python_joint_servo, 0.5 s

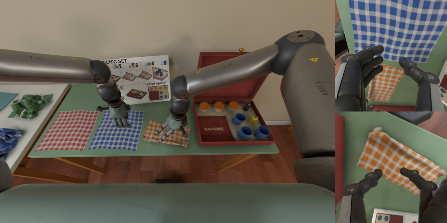R joints 99 16 -114 115 -67 -1 71, 417 -44 88, 1 1 -100, -43 90 0, 34, tips 0 -26 145, 23 102 129, 0 25 146, -23 102 129. L joints 109 43 -125 116 -65 4 -20, 464 229 112, -1 0 -100, 100 0 -1, 30, tips 0 25 145, 23 -22 146, 0 -23 147, -23 -23 147. Torso joints 773. Base. Head 0 54. Camera 128 1 669, 58 0 -81, 0 -100 0
right.servo_j([1.736, 0.287, -1.991, 2.000, -1.162, -0.021, 1.232])
right.gripper.move(0.034)
right.move_thumb(0.000, -0.026, 0.145)
right.move_index(0.023, 0.102, 0.129)
right.move_middle(0.000, 0.025, 0.146)
right.move_ring(-0.023, 0.102, 0.129)
left.servo_j([1.908, 0.744, -2.174, 2.027, -1.134, 0.065, -0.344])
left.gripper.move(0.030)
left.move_thumb(0.000, 0.025, 0.145)
left.move_index(0.023, -0.022, 0.146)
left.move_middle(0.000, -0.023, 0.147)
left.move_ring(-0.023, -0.023, 0.147)
torso.move(0.773)
base.move(0.000, 0.000, 0.000)
head.move(-0.001, 0.948)

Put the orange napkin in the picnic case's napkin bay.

right.servo_j([1.671, 0.210, -1.946, 1.867, -1.199, -0.019, 1.541])
right.move_ring(-0.023, 0.103, 0.129)
left.gripper.move(0.031)
left.move_middle(0.000, -0.024, 0.147)
